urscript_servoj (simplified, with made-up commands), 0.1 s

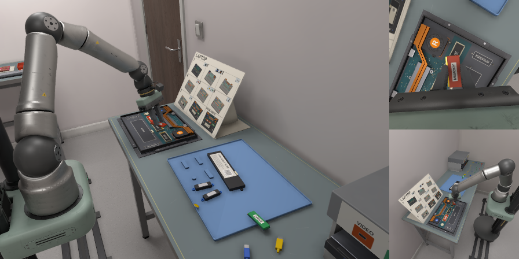R joints -73 37 -44 106 10 45 86, 468 267 87, 19 -24 -95, -84 -54 -4, 24. Torso joints 516. Base. Camera 166 -793 648, 35 80 -49, 90 -43 -5
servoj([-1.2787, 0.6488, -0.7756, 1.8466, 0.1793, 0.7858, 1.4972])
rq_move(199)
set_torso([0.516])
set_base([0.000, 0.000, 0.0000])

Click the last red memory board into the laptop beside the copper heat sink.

servoj([-1.2764, 0.7897, -0.8021, 1.6574, 0.2773, 0.9935, 1.7599])
rq_move(219)
